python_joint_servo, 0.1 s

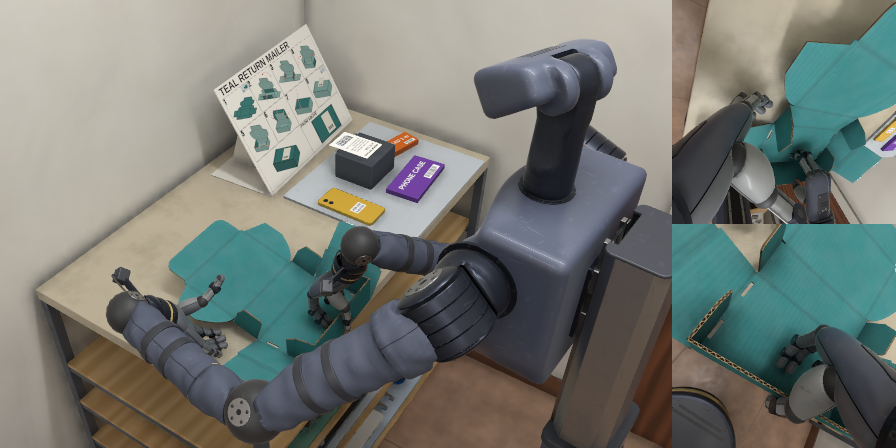R joints 21 2 -50 104 4 -102 44, 407 37 841, -29 -3 -96, 95 12 -29, 34, tips 15 19 125, 23 68 123, 6 68 124, -10 41 65, -21 39 58. L joints 42 34 -29 62 94 -97 78, 546 200 932, -31 -95 -6, -13 -2 99, 96, tips 15 36 107, 21 -130 107, 4 -131 108, -12 -131 104, -31 -125 83. Torso joints 741. Base. Camera -254 873 1980, 48 -61 -64, -78 -62 0
right.servo_j([0.370, 0.030, -0.869, 1.823, 0.070, -1.773, 0.770])
right.gripper.move(0.034)
right.move_thumb(0.015, 0.019, 0.125)
right.move_index(0.023, 0.068, 0.123)
right.move_middle(0.006, 0.068, 0.124)
right.move_ring(-0.010, 0.041, 0.065)
right.move_little(-0.021, 0.039, 0.058)
left.servo_j([0.734, 0.594, -0.513, 1.075, 1.636, -1.696, 1.363])
left.gripper.move(0.096)
left.move_thumb(0.015, 0.036, 0.107)
left.move_index(0.021, -0.130, 0.107)
left.move_middle(0.004, -0.131, 0.108)
left.move_ring(-0.012, -0.131, 0.104)
left.move_little(-0.031, -0.125, 0.083)
torso.move(0.741)
base.move(0.000, 0.000, 0.000)

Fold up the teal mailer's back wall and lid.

right.servo_j([0.368, 0.030, -0.866, 1.800, 0.079, -1.770, 0.766])
right.gripper.move(0.037)
right.move_thumb(0.015, 0.022, 0.125)
right.move_index(0.024, 0.076, 0.125)
right.move_middle(0.006, 0.071, 0.125)
left.servo_j([0.728, 0.540, -0.524, 1.049, 1.615, -1.643, 1.421])
left.move_thumb(0.016, 0.036, 0.107)
